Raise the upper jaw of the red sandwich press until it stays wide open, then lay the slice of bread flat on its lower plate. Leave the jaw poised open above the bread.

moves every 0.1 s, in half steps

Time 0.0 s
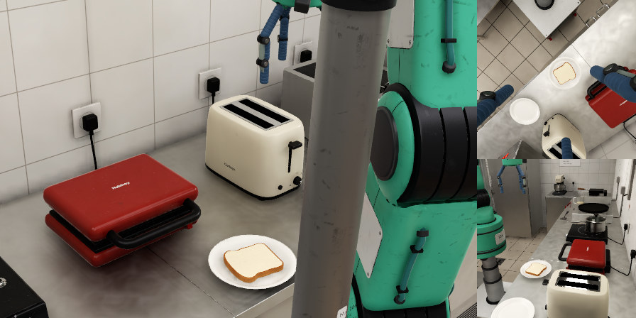C528 R528619558500600500425500434128e549512436

hold
R494510502500506500500
R484524504500514502495
R472542507500522504500
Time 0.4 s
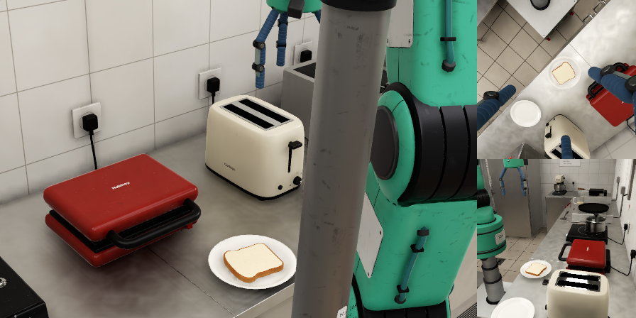C528 R526622558499600500421499439123e549513437

R462556511500530506493
R456564513500534506500
R454566513502536506491
R454566513502536506500
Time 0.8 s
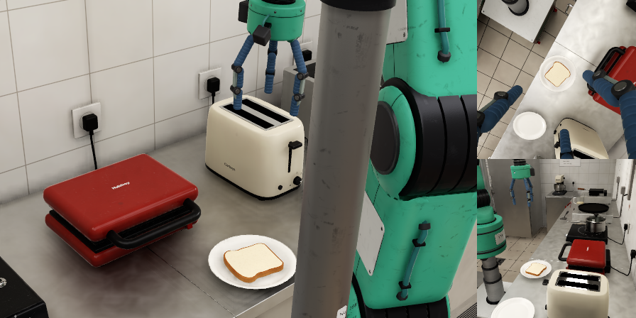C528 R516637561496600501408496462106e547514444

R452566513502536506490
R452566515502536506500
R450564513502536508489
R450564513502536508500
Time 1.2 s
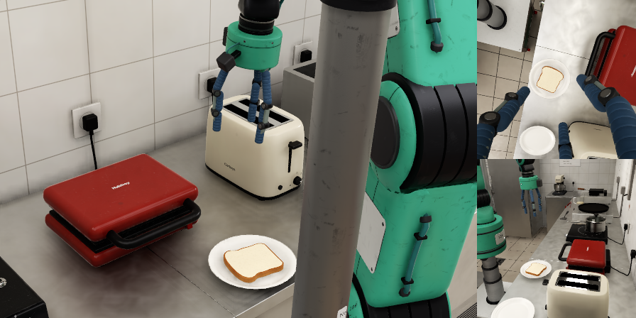C528 R505651564492600502401492489085e543517453

R452564515502536506489
R450564513502536506500
R450564513504538508491
R452566513504538508500
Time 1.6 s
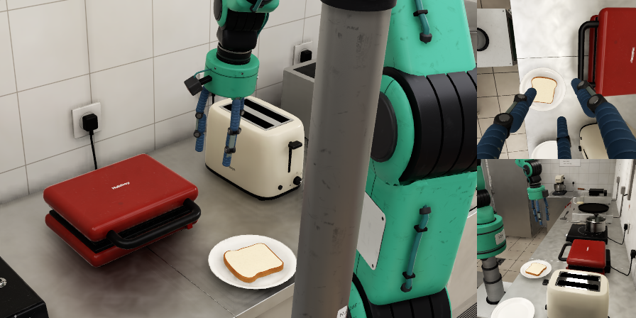C528 R495665567489599506402489517065e539520462

R454566513502536508494
R452566515502536506500
R452566515502536506500
R454566513502536508497
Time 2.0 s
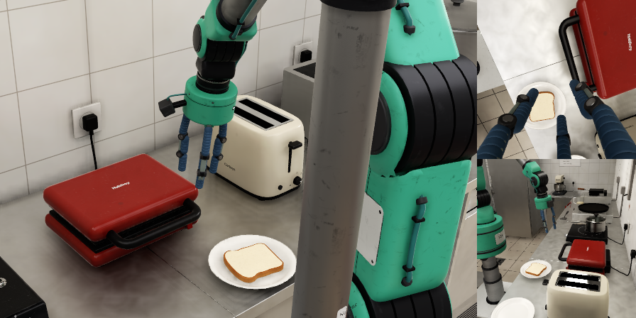C528 R484680570488599509411485543056e532525471

R456566515502538508500
R458568515502538508500
R460572513502536506500
R466574515504532506500
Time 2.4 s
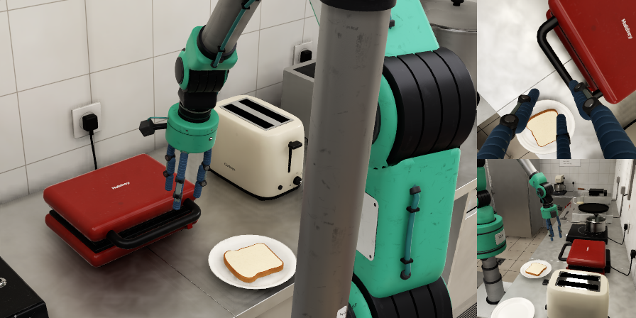C528 R476696573487598513427482565056e525531481

R468576515504528506500
R474570513502520504500
R484556512
R492534508
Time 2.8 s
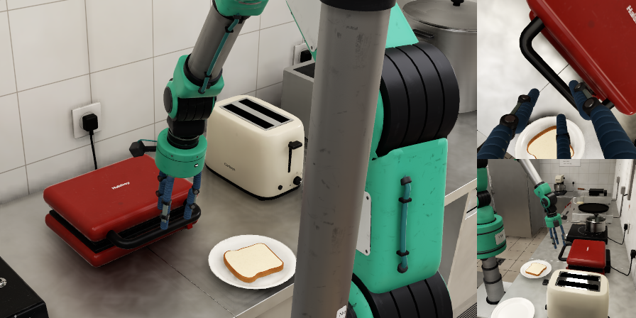C528 R471710576487598515435480573056e519539490

hold
R498500500
hold
hold
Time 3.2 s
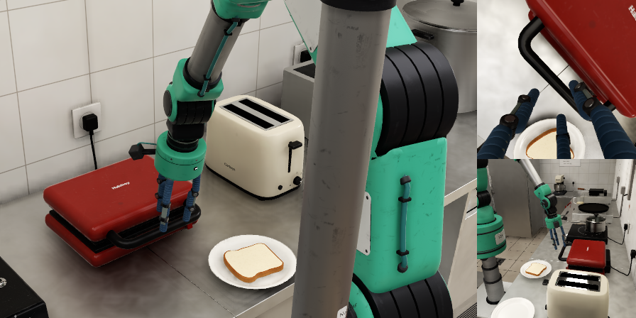C528 R470711576486598515435479573056e518540491

R498510502
R494526504
R490542508
R490548510500498500500
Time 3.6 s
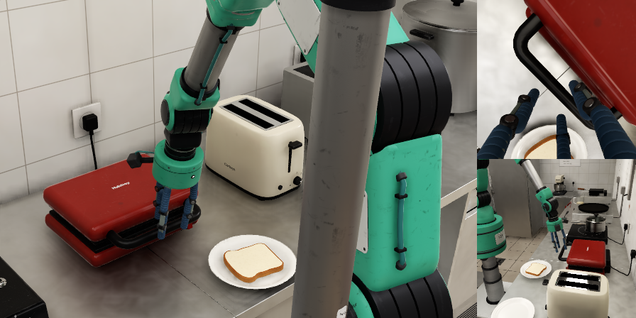C528 R469717577487598515435480573056e516543495

R492544510
R496536506
R498522502
hold
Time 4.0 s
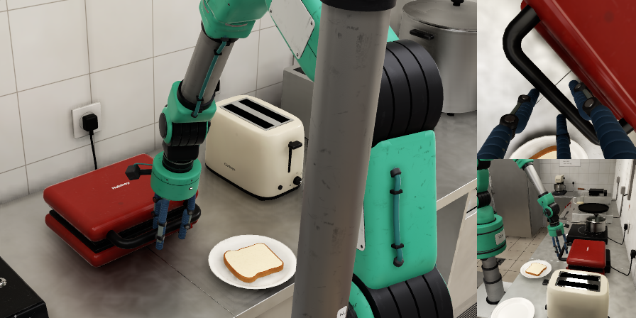C528 R468724578486598515434480573056e513548500

R500502500
R500500500500500500470
hold
hold
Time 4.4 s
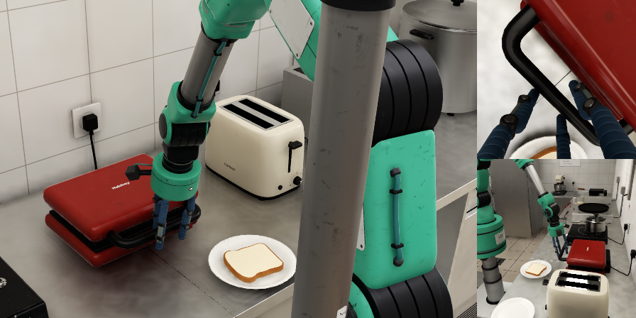C528 R468724578486598515434480573051e513549500

hold
hold
hold
hold
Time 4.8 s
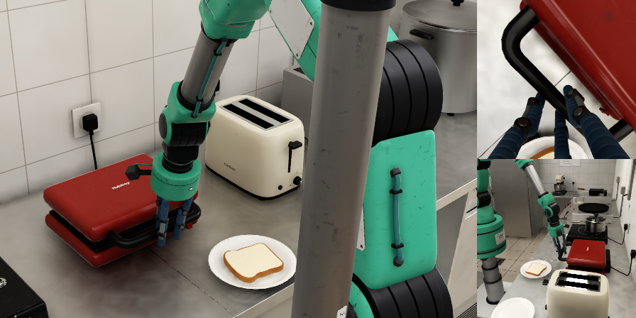C528 R468724578486598515434480573033e513549500

R500500500500500500493
hold
hold
hold
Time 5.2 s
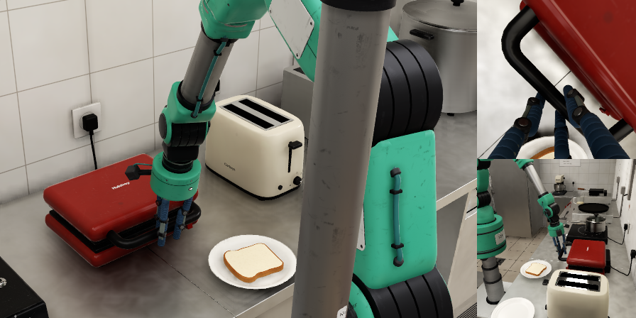C528 R468724578486598515434480573033e513549500

hold
hold
hold
R500482500502500502500
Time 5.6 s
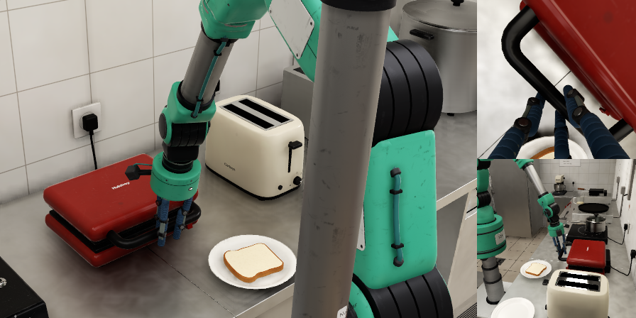C528 R468724578486598515434479573033e513549500

R498460502
R494432506504500502500
R490416510506500504500
R484400518506500506500
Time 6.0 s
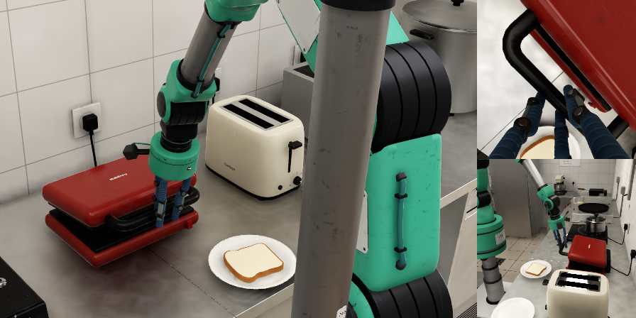C528 R466710580486598516435478573033e516542494

R479394523506500506500
R471396531508500506500
R467400537508500508500
R459402545508500508500
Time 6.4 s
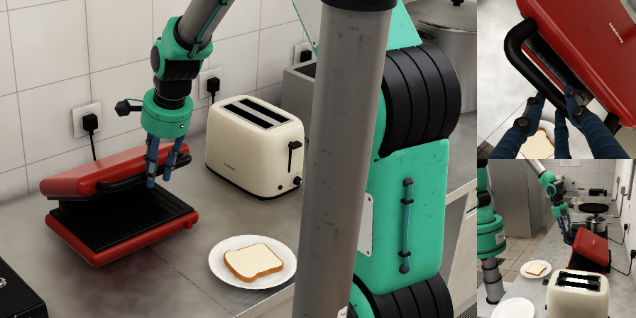C528 R461688586483597518435475572034e519535487

R455410549508500506500
R449416557510500506500
R444424561508500508500
R440432565508500508500
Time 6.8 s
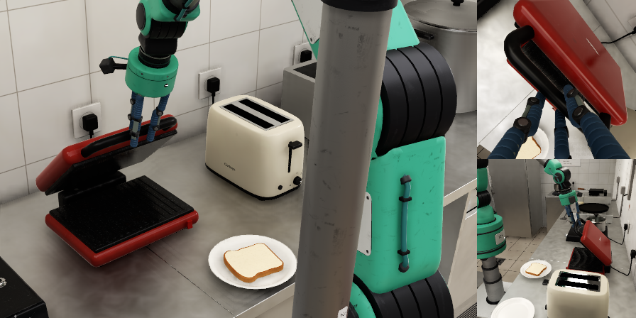C528 R451670597480596521436471571033e519532486

R438438566508500506500
R434444570508500504500
R430450574508498506500
R430458574506498506500
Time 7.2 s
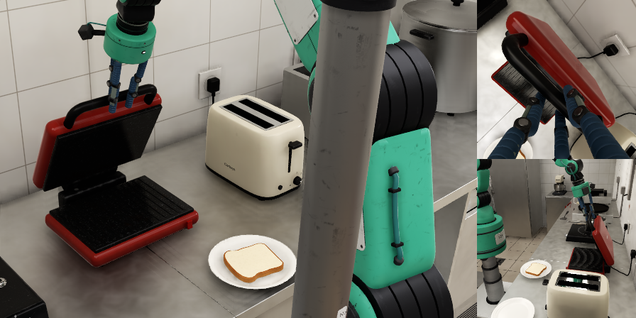C528 R438658612478594525437467570033e513535492

R428464574506498508500
R426472578508498508500
R426480578510498506500
R426488578508498506500
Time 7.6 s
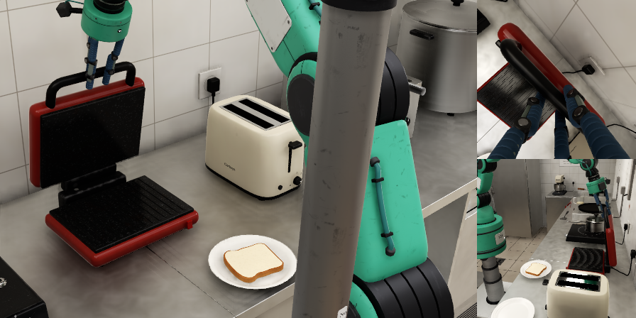C528 R423652629476593528438464570033e505544503

R426494576508498508500
R434500568
R445504559508498506500
R457508543
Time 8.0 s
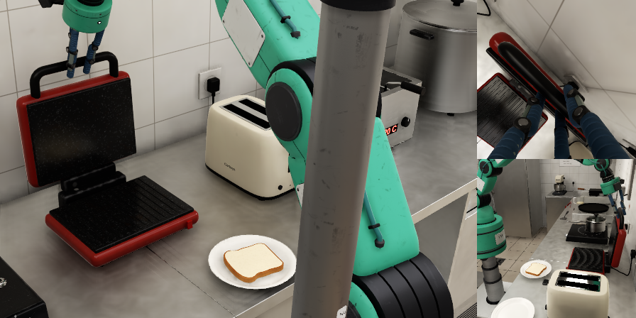C528 R410653643474592530439461569033e496556514

R469506529506498506500
R484504514
hold
hold
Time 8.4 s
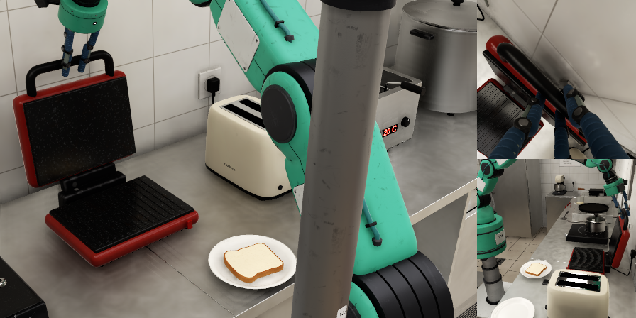C528 R407654646472591531440458568033e494560517

R498502498502498502523
hold
R498502498
hold
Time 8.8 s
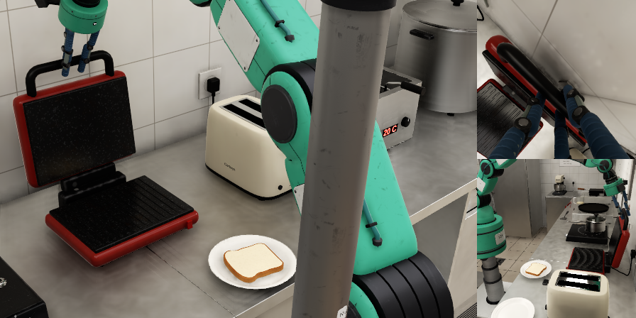C528 R407654646472591531440458568037e494560517

hold
hold
hold
hold
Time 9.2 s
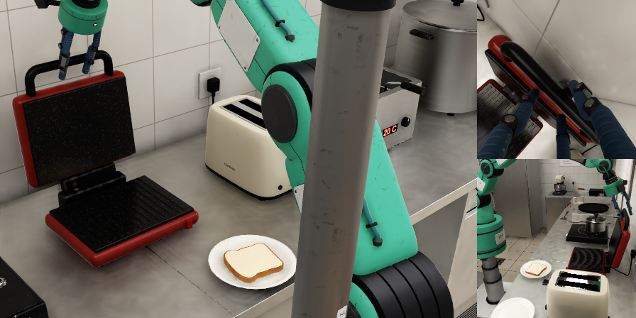C528 R407654646471590531439457567056e495560517

R506478492
R516454482
R535436465498504498500
R551440449494508498500
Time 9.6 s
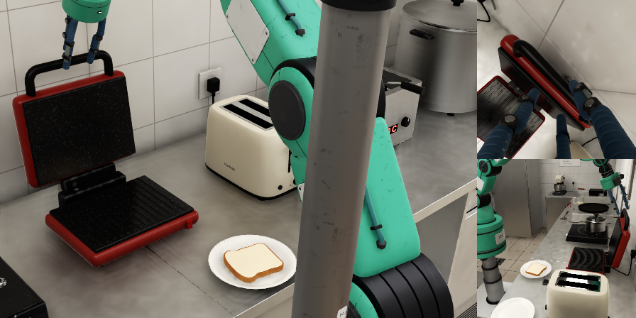C528 R412644640472591531440458569056e498554512

R566464438492512498500
R580488430490514496513
R584502430490514494500
R584508430490514494531
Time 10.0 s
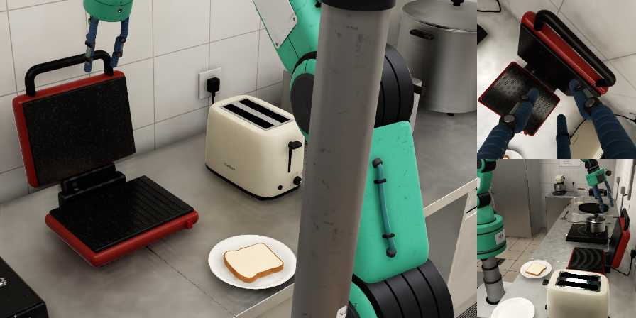C528 R429642626477593529447463576064e508540500

R586514430490516496500
R588522432488516496533
R588532438488514496500
R587538444490514494525
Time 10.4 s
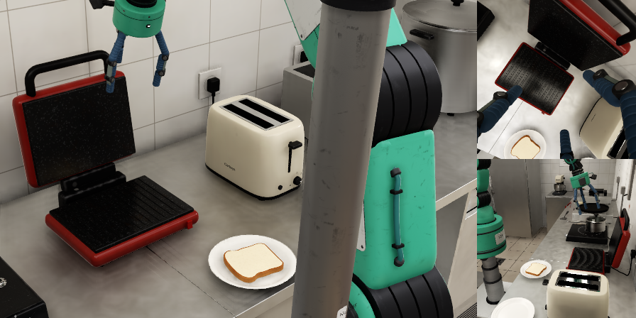C528 R448647611482595525455469584110e517532489

R587542446490516494500
R585546448490516494510
R587552452490514496500
R585554454488514496500
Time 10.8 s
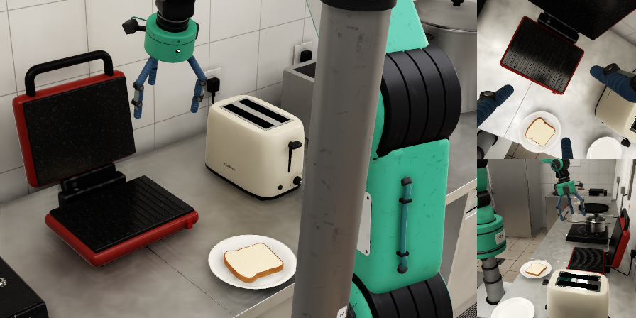C528 R466658600487597521465476590128e524528483

R585556456490514494500
R583558458490514494500
R583560460490516496500
R581560462490516496500
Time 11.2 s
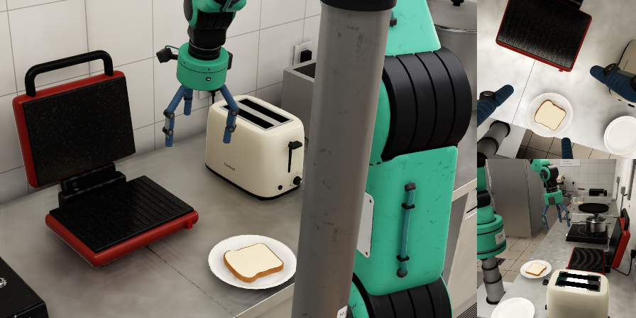C528 R484671591491598515475483595128e529528481

R579564462490514494500
R577568464492514494500
R573574466492514496500
R569576466492514496500
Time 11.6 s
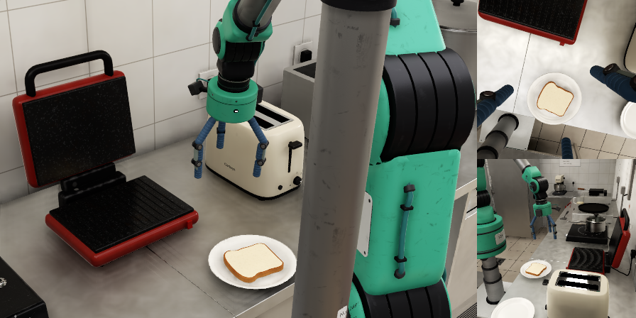C528 R501686584495599509485490598128e533529483

R563582468490514496500
R557588473490514496500
R549594477492514496500
R543596479494514496500
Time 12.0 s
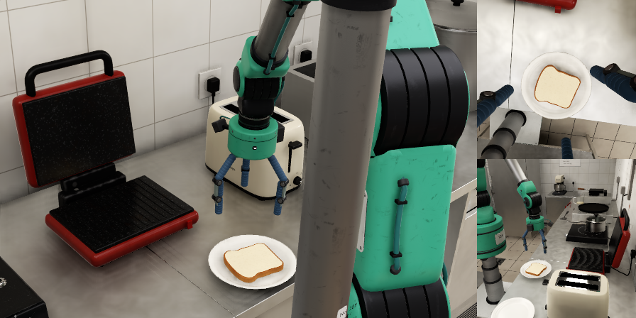C528 R513706578498600503495497600128e534535492

R530598483494512496500
R522596491496510496500
R512578494
R504552496
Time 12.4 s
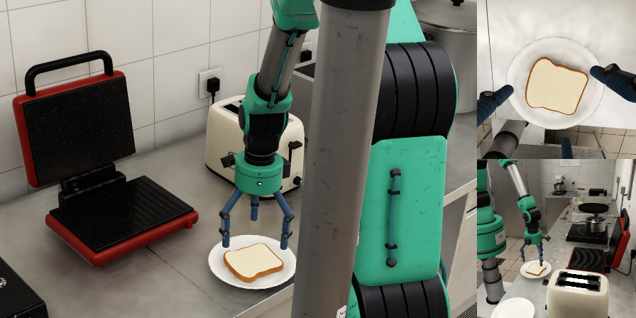C528 R517725576500600500501500600128e533545504

R500524500
R500508500500500500500
hold
hold
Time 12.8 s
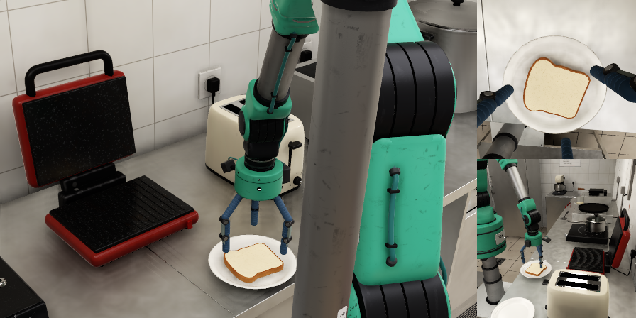C528 R517727576500600500501500600128e533547506

R500516498
R500532496
R500542496
R498542496
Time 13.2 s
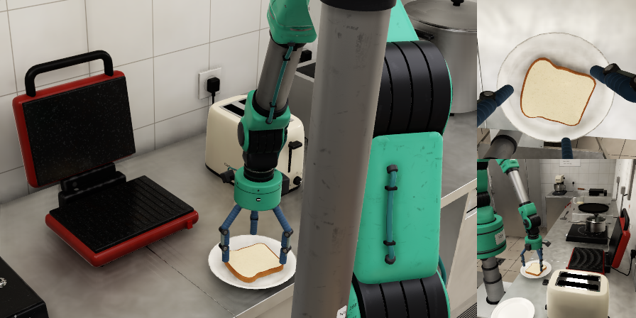C528 R517734575500600500501500600128e532551509

R498536498
R500530500
R502516500
hold
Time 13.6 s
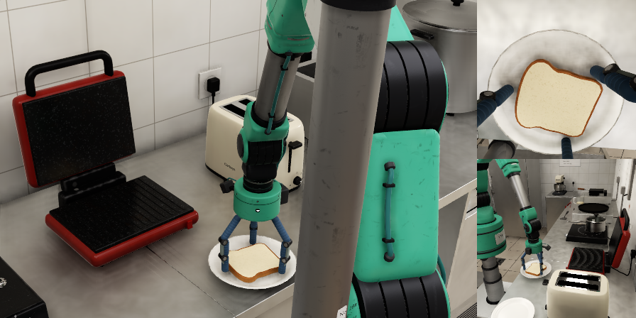C528 R517739575500600500501500600128e531555512

hold
R500500500500498500460
R500500500500498500460
R500498500500500500460
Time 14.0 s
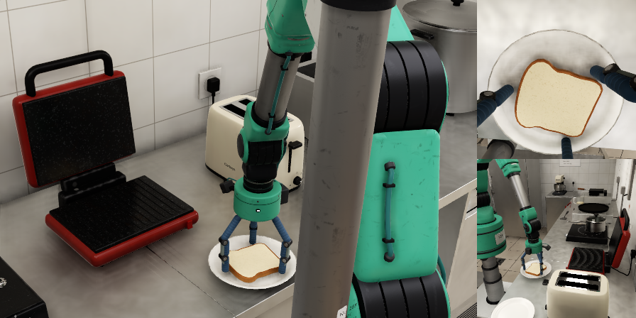C528 R517739575500600500500500600128e531555512

hold
hold
R500500500500500500465
hold
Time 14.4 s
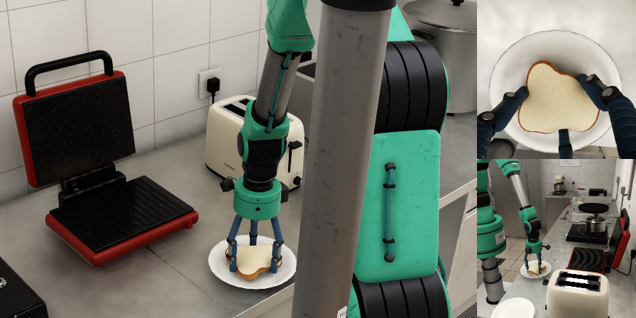C528 R517738575500600500501500600088e531554512

hold
hold
hold
hold
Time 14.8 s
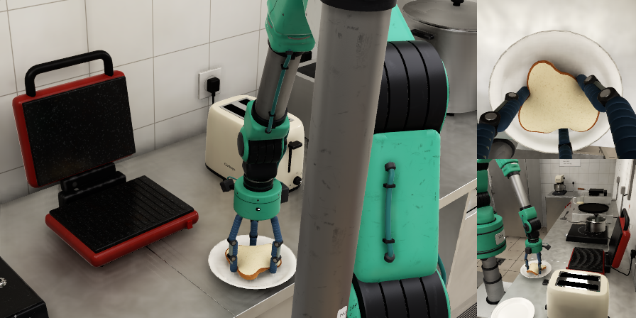C528 R517738575500600500501500600085e531554512

hold
R500484498
R500462498
R500438500
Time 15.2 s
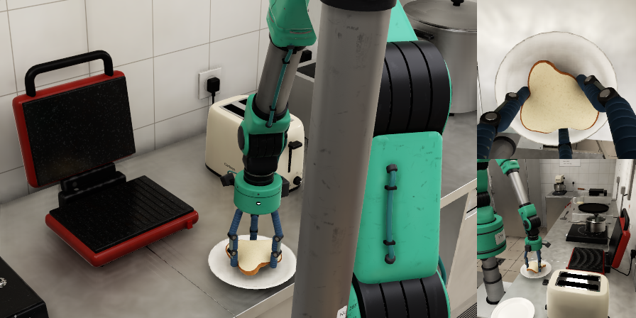C528 R517733575500600500501500600084e532552510

R500430500
R500438502
R500454500
R500476500
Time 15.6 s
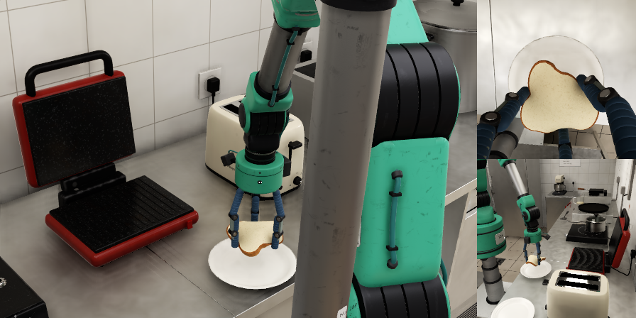C528 R517721575500600500501500600084e534544502

hold
hold
hold
hold
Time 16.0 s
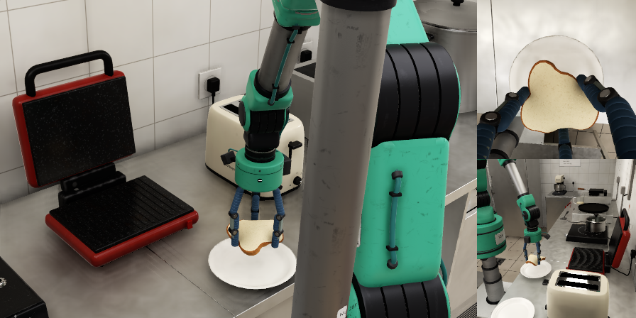C528 R517721575500600500501500600084e534544502

R480488510500498500500
R457480521500496500500
R433478532500494500500
R415482536500494500500
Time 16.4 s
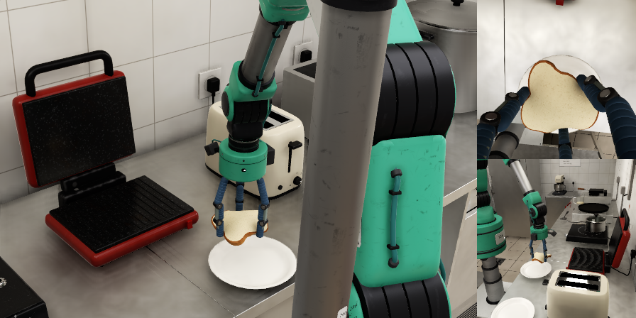C528 R506717580500600500497500600084e530544502

R405490542500492500500
R401496544500492500500
R403500546500492502500
R403500546500492502500
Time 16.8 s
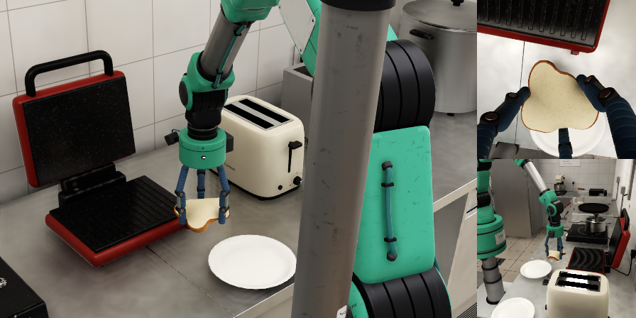C528 R484716590501600500491501600084e519549508

R403498544502492502500
R403500544502492502500
R403500544500490502500
R403500544500490502500
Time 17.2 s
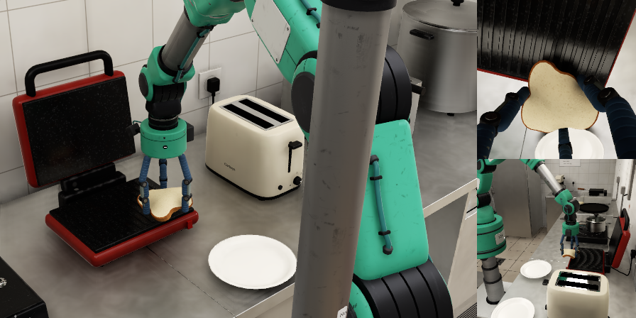C528 R463716599501600499484501599084e508557514

R403500546502492502500
R407500542502494502500
R421510536500494502500
R439524529
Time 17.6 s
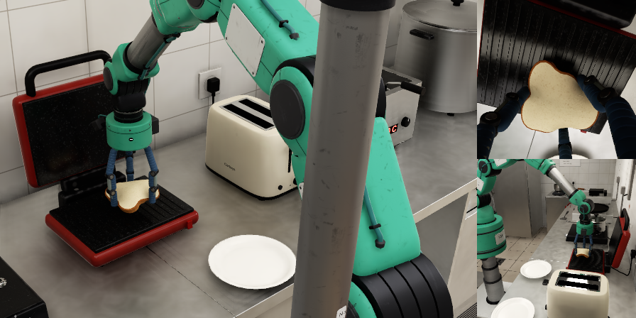C528 R444718608501600499480501598084e497567519

R460530519502498502500
R476532511
R488530506
R494526502
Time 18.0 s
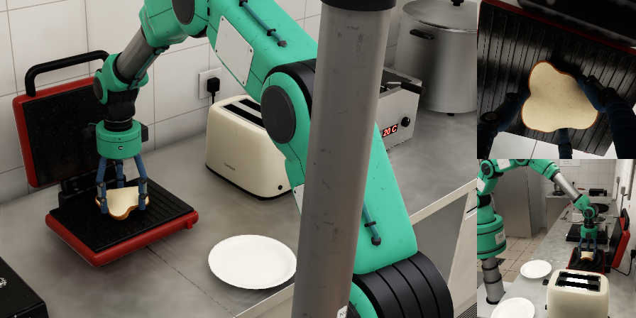C528 R439725610501600499479501598084e492574523

R498514500
hold
R502500500
hold
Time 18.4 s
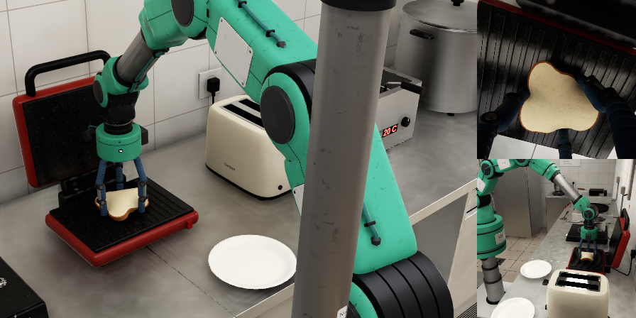C528 R439726610500600500479500598084e492575523

R500500500500500500540
R500500500500500500540
R500500500500500500540
R500500500500500500540
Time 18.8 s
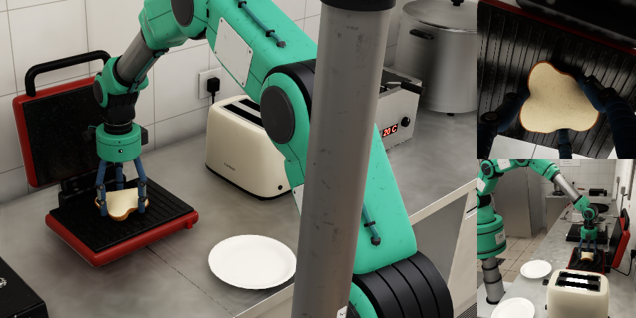C528 R439726610500600500479500598087e492575523

R500500500500500500540
R500500500500500500534
hold
hold
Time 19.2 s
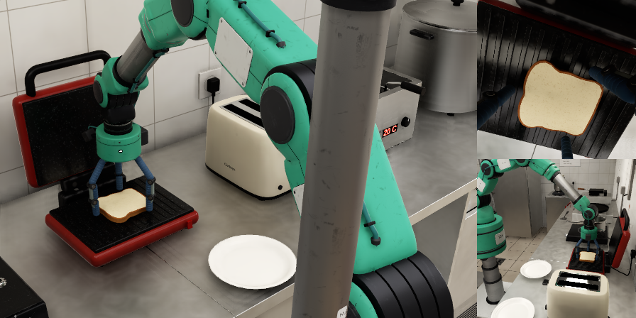C528 R439726610500600500479500598128e492575523

R500496500
R500478500
R502454498
R506430494
